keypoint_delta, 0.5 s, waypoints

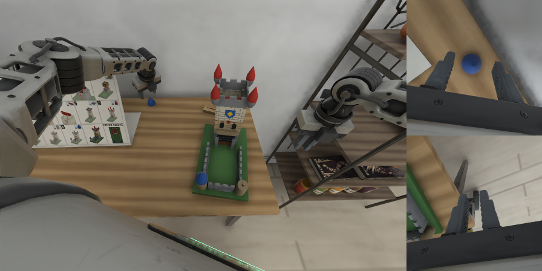R 304 392 261, 0 100 0, 99 -1 -15, 18. L -265 459 605, -28 91 29, 71 0 70, 56. Base. Head 20 53. Camera 525, 0 79 61, 100 0 0

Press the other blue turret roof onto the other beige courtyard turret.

R500500500 L501547499500501500501501499 B500500500 E499500
